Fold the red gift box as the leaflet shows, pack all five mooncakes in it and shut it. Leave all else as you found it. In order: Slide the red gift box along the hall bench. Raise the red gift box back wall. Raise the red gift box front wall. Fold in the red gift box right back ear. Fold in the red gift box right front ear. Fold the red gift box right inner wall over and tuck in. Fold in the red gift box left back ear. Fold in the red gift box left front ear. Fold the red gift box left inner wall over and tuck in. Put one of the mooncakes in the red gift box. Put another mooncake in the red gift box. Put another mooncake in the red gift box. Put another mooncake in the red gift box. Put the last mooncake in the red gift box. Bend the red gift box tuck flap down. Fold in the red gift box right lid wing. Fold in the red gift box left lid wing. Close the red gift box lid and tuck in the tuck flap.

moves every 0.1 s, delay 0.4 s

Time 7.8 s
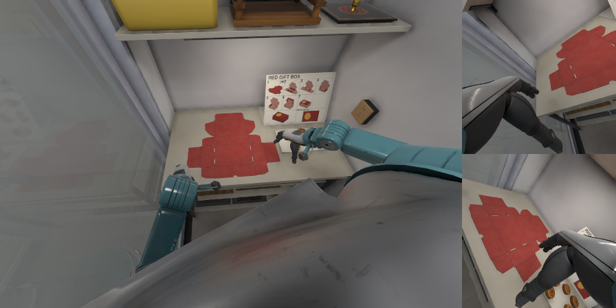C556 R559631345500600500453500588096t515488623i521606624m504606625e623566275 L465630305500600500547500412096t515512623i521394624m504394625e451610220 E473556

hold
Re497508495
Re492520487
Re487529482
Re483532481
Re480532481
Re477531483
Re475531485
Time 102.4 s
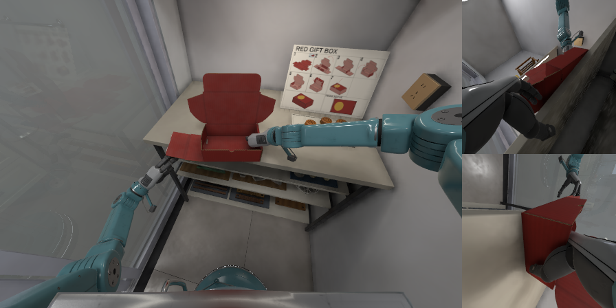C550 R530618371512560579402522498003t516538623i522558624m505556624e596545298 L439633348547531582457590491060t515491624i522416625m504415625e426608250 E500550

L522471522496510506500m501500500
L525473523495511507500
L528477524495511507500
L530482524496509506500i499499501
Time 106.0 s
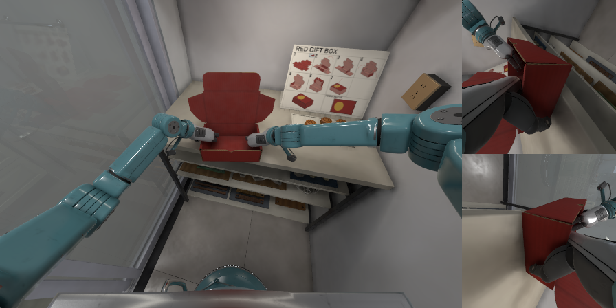C550 R530618371513560579403522499003t516538623i522558624m505555624e596545298 L475619371492577563400492497031t516474624i521426625m504430625e421587282 E500550

Lt500493499i500507499m500506499
Lt501492498i500508499m500506499
R502505500502500500500 L498502500501500500500t501490497i500509498m500507498
R503510499504499500500 L496504500t501489497
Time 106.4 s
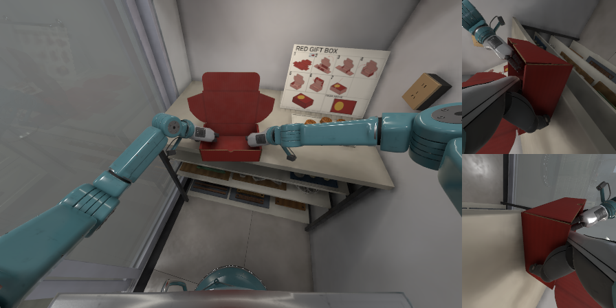C550 R530618371513560579403522499003t517539623i522558625m505556624e596545298 L475619371492577563400492497024t516469623i521429625m504433625e421587282 E500550

R504512499 L496505500501500501500t501488497i499510498
R505512499502500499500t503527486 Lt501487496m501508498
Li500511497
Lt501486495i500512497m501509497
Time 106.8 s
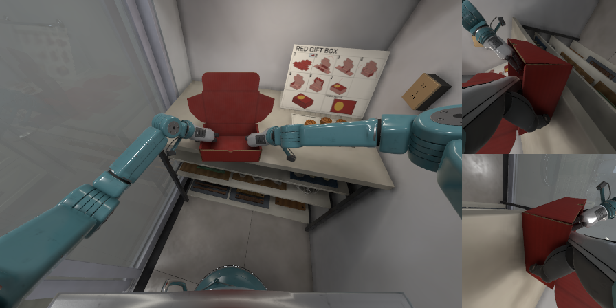C550 R530618371513559579402522499003t516539623i520558624m505556624e596546298 L475619371492577564400492497022t516469623i521430625m504434625e421587281 E500550

hold
L497504502498499500500t501484495i500513497m500510497
L497503502497499499500
L497503503496499499500t501483493i500514496m501510496
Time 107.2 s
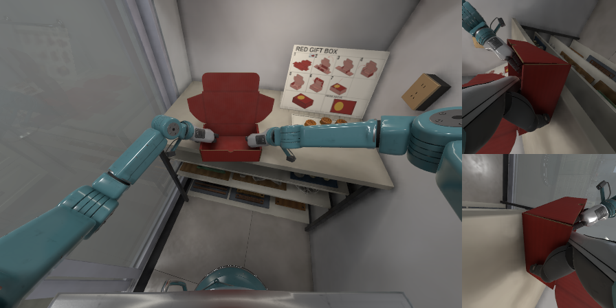C550 R530618372513560579402522500003t516539623i520558625m505556624e596546298 L475619371492576564400492498021t516468623i521430625m504434626e420588281 E500550

L497502503496499499500t502482493i499515496m501511496
hold
L499501502499500500500t502482493i499515496
Lt502480493i500515496m501511497
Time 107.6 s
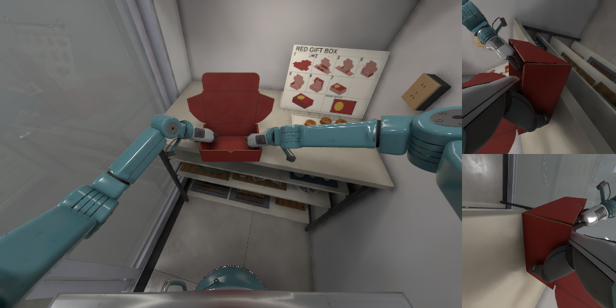C550 R530618372513560579402522500003t516539623i520558625m505556624e596546298 L475619371493578563400494497020t515467623i521430625m503434625e420588281 E500550

L500499502t502479492m500511496
Lt502482493m500510497
L502499501t501486495i500508498
Lt502484494i499508497m501508497
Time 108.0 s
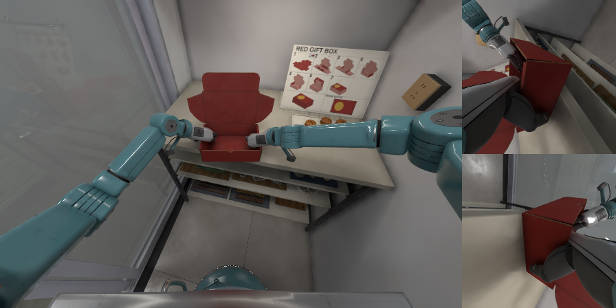C550 R530618371513560579402522500003t516539623i520558624m505556624e596546298 L474619371494579560400495497013t515464622i520435624m504437624e421587282 E500550

L502499501t503481492i499509497m501509497
Lt503479490i499510496m501509496
L502500501
Lt503477489i500513495m500512495
L503502500502500502500t503477490
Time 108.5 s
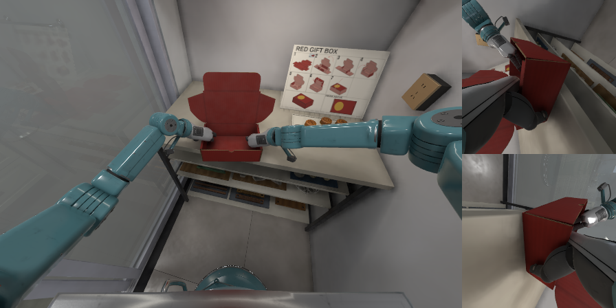C550 R531618371513560579402522500003t516539623i520558624m505556624e597546297 L474619371494579560400494497004t515461622i521441623m504441624e421587282 E500550

L503505500505501505500
L503507500507501508500
L503508500508501509500
L503509500508501506500
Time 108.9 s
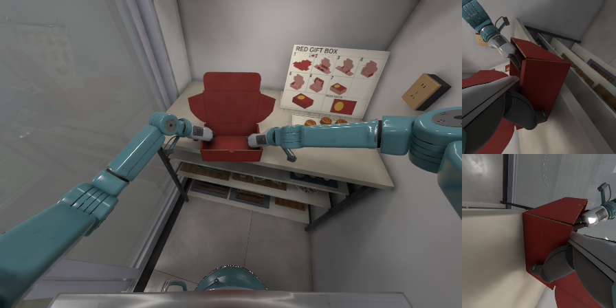C550 R531618371513560579402522499003t516539623i520558624m505556624e597546297 L474618371493579561400494497004t516460622i521442623m505442624e420587282 E500550

L502509500507501503500t503475488i499511496
L501510500507501501500
L501510500507501501500
L501511500507502501500
